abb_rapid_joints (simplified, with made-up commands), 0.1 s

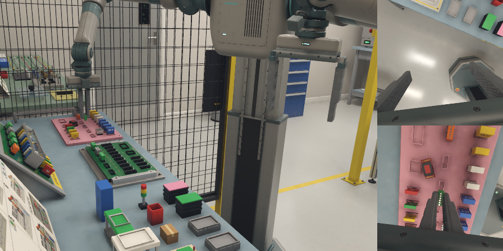R joints -21 97 -27 112 75 -43 148, 329 -589 69, 0 0 -100, -87 50 0, 11. L joints 76 58 -70 114 -94 100 -125, 542 333 299, 0 0 -100, 0 -100 0, 128. Torso joints 886. Base. Camera 1381 531 514, -82 -48 -30, -52 86 4
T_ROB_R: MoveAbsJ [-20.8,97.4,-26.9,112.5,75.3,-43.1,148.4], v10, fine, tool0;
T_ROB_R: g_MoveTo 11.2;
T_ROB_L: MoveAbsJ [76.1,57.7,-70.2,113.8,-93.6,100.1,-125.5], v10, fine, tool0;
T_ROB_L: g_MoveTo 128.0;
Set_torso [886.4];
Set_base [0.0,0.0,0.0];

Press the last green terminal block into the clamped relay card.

T_ROB_R: MoveAbsJ [-17.9,89.9,-17.3,116.3,72.5,-58.7,151.1], v400, fine, tool0;
T_ROB_R: g_MoveTo 0.2;
T_ROB_L: MoveAbsJ [76.1,57.7,-70.2,113.9,-93.6,100.2,-125.3], v10, fine, tool0;
Set_base [0.0,-0.1,0.0];
